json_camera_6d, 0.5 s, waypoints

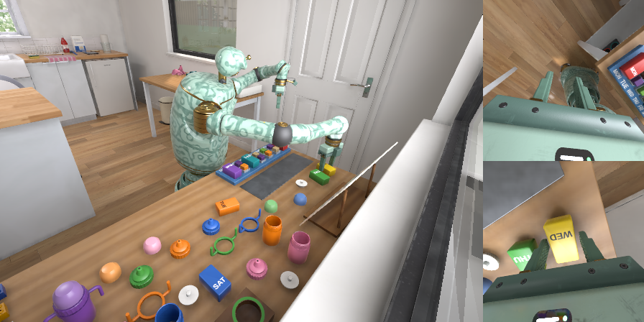R 404 26 1116, -4 86 51, 84 -25 48, 57. L 222 -339 1416, -3 86 52, -16 51 -85, 39. Base. Camera 1411, 4 -86 -51
{"right": {"position": [0.404, 0.026, 1.116], "rotation": [-0.542, -0.448, 0.711, 0.840, -0.254, 0.480], "gripper": 0.057}, "left": {"position": [0.222, -0.339, 1.416], "rotation": [0.987, 0.108, -0.122, -0.160, 0.506, -0.848], "gripper": 0.039}, "base": [0.000, 0.000, 0.000]}

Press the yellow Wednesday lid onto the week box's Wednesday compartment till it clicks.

{"right": {"position": [0.404, 0.033, 1.120], "rotation": [-0.550, -0.444, 0.708, 0.835, -0.259, 0.486], "gripper": 0.034}, "left": {"position": [0.222, -0.339, 1.416], "rotation": [0.986, 0.114, -0.119, -0.161, 0.507, -0.847], "gripper": 0.039}, "base": [0.000, 0.000, 0.000]}
